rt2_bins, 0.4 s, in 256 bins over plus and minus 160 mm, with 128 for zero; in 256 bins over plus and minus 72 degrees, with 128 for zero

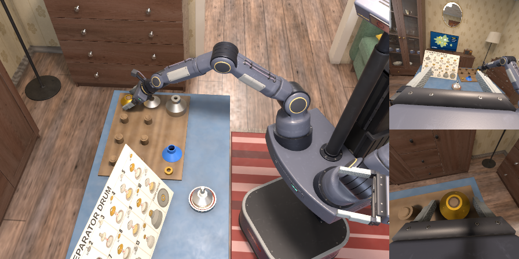R 631 -607 32, 59 -42 -68, -58 -82 0, 91. L 300 287 412, 77 -64 -7, -63 -77 8, 110. Base. Camera 816 534 1213, -25 -57 -78, -91 41 0

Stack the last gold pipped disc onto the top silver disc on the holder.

0 128 128 127 128 128 128 108 128 128 128 128 128 128 0 128 128 128
